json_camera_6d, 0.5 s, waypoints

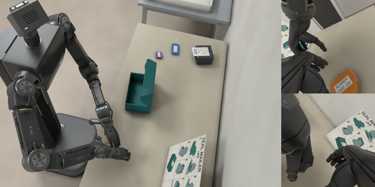R -108 336 1542, 6 52 85, 99 -17 3, 62, tips 12 2 105, 18 77 105, 3 77 105, -10 77 102, -23 75 92. L -170 267 1594, -6 54 84, -48 -75 45, 81, tips 13 9 103, 18 -88 104, 4 -89 105, -11 -89 102, -23 -86 87. Base. Camera 2373, 6 -54 -84
{"right": {"position": [-0.108, 0.336, 1.542], "rotation": [-0.157, -0.839, 0.522, 0.986, -0.166, 0.029], "gripper": 0.062, "thumb": [0.012, 0.002, 0.105], "index": [0.018, 0.077, 0.105], "middle": [0.003, 0.077, 0.105], "ring": [-0.010, 0.077, 0.102], "little": [-0.023, 0.075, 0.092]}, "left": {"position": [-0.170, 0.267, 1.594], "rotation": [-0.875, 0.380, -0.301, -0.482, -0.753, 0.448], "gripper": 0.081, "thumb": [0.013, 0.009, 0.103], "index": [0.018, -0.088, 0.104], "middle": [0.004, -0.089, 0.105], "ring": [-0.011, -0.089, 0.102], "little": [-0.023, -0.086, 0.087]}, "base": [0.000, 0.000, 0.000]}

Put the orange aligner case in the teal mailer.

{"right": {"position": [-0.108, 0.337, 1.542], "rotation": [-0.157, -0.838, 0.522, 0.986, -0.165, 0.030], "gripper": 0.062, "thumb": [0.013, 0.002, 0.104], "index": [0.018, 0.076, 0.105], "middle": [0.003, 0.077, 0.105], "ring": [-0.010, 0.077, 0.102], "little": [-0.023, 0.078, 0.090]}, "left": {"position": [-0.179, 0.302, 1.643], "rotation": [-0.866, 0.393, -0.309, -0.497, -0.748, 0.441], "gripper": 0.081, "thumb": [0.013, 0.009, 0.104], "index": [0.018, -0.088, 0.104], "middle": [0.004, -0.089, 0.105], "ring": [-0.011, -0.089, 0.102], "little": [-0.024, -0.088, 0.086]}, "base": [0.000, 0.000, 0.000]}
